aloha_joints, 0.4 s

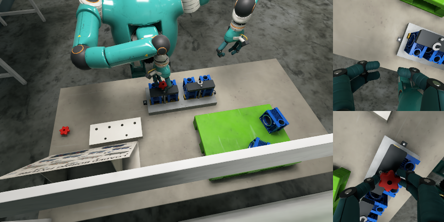R joints 96 28 -65 99 89 -98 -122, 393 40 162, 0 0 -100, -85 -53 0, 37, tips 0 -27 145, 12 26 146, -12 28 147. L joints 98 113 -79 130 -71 86 -36, 304 381 221, 0 0 -100, 26 -97 0, 33, tips 0 26 129, 12 -25 131, -12 -24 130. Torso joints 472. Base. Camera 916 -20 822, -50 7 -87, 17 99 -1
[1.717, 1.974, -1.374, 2.275, -1.236, 1.504, -0.636, 0.26, 0.000, 0.026, 0.129, 0.012, -0.025, 0.131, -0.012, -0.024, 0.130, 1.680, 0.487, -1.136, 1.720, 1.554, -1.705, -2.129, 0.29, 0.000, -0.027, 0.145, 0.012, 0.026, 0.146, -0.012, 0.028, 0.147, 0.472, 0.000, 0.000, 0.000]

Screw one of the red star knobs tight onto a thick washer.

[1.717, 1.974, -1.374, 2.275, -1.236, 1.504, -0.637, 0.26, 0.000, 0.026, 0.129, 0.012, -0.025, 0.130, -0.012, -0.024, 0.130, 1.675, 0.489, -1.131, 1.728, 1.552, -1.711, -1.837, 0.22, 0.000, -0.021, 0.145, 0.012, 0.018, 0.147, -0.012, 0.030, 0.146, 0.472, 0.000, 0.000, 0.000]
